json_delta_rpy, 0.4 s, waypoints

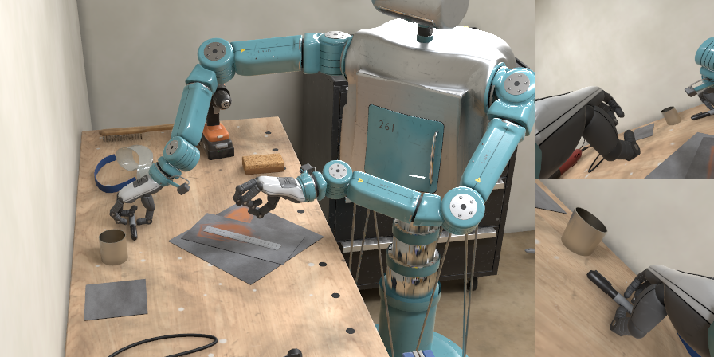R 565 -509 879, 13 -11 -99, 72 -67 17, 11, tips 17 28 106, 18 64 108, 6 43 74. L 530 -190 1012, 48 -57 -67, -68 24 -70, 17, tips 17 -24 107, 17 -70 108, 6 -43 74. Camera 1736 732 1908, -72 -51 -47, -57 82 0

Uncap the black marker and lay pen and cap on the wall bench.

{"right": {"position": {"x": 0.0, "y": -0.1, "z": 0.0}, "rotation": {"roll": -0.1, "pitch": -0.1, "yaw": 0.0}, "grip": 0.03, "thumb": {"thumb_x": 0.3, "thumb_y": 4.7, "thumb_z": 0.2}, "index": {"index_x": 1.0, "index_y": -8.1, "index_z": 0.1}, "middle": {"middle_x": 0.0, "middle_y": -0.1, "middle_z": -0.7}}, "left": {"position": {"x": 0.0, "y": -0.1, "z": 0.1}, "thumb": {"thumb_x": 0.2, "thumb_y": 0.6, "thumb_z": 0.0}, "index": {"index_x": -0.1, "index_y": 0.4, "index_z": 0.1}, "middle": {"middle_x": 0.0, "middle_y": -0.8, "middle_z": 0.2}}}
